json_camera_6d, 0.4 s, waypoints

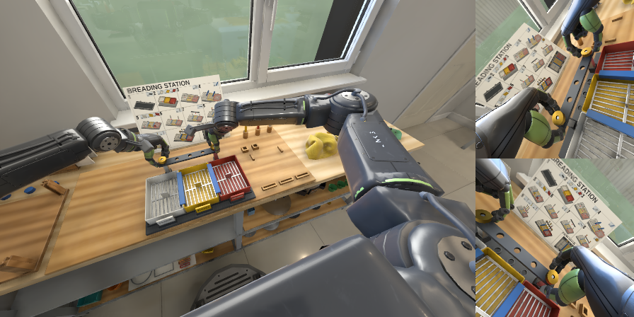R -93 -48 629, 0 67 75, -47 -66 59, 32, tips 15 23 124, 24 71 126, 6 71 125, -10 41 63, -21 39 58. L -285 2 585, -2 66 75, -28 71 -64, 33, tips 15 -23 124, 23 -70 125, 7 -70 125, -10 -40 63, -22 -39 58. Base. Camera 1368, 0 -66 -75
{"right": {"position": [-0.093, -0.048, 0.629], "rotation": [-0.884, 0.346, -0.315, -0.468, -0.660, 0.587], "gripper": 0.032, "thumb": [0.015, 0.023, 0.124], "index": [0.024, 0.071, 0.126], "middle": [0.006, 0.071, 0.125], "ring": [-0.010, 0.041, 0.063], "little": [-0.021, 0.039, 0.058]}, "left": {"position": [-0.285, 0.002, 0.585], "rotation": [0.959, 0.224, -0.175, -0.283, 0.714, -0.640], "gripper": 0.033, "thumb": [0.015, -0.023, 0.124], "index": [0.023, -0.070, 0.125], "middle": [0.007, -0.070, 0.125], "ring": [-0.010, -0.040, 0.063], "little": [-0.022, -0.039, 0.058]}, "base": [0.000, 0.000, 0.000]}

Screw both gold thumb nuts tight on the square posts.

{"right": {"position": [-0.092, -0.050, 0.629], "rotation": [-0.453, 0.662, -0.598, -0.892, -0.345, 0.294], "gripper": 0.033, "thumb": [0.015, 0.023, 0.124], "index": [0.024, 0.071, 0.126], "middle": [0.006, 0.071, 0.125], "ring": [-0.010, 0.041, 0.066], "little": [-0.021, 0.039, 0.060]}, "left": {"position": [-0.284, 0.001, 0.586], "rotation": [0.947, -0.231, 0.224, 0.321, 0.711, -0.625], "gripper": 0.033, "thumb": [0.015, -0.022, 0.124], "index": [0.023, -0.070, 0.125], "middle": [0.007, -0.070, 0.126], "ring": [-0.010, -0.040, 0.066], "little": [-0.021, -0.039, 0.060]}, "base": [0.000, 0.000, 0.000]}
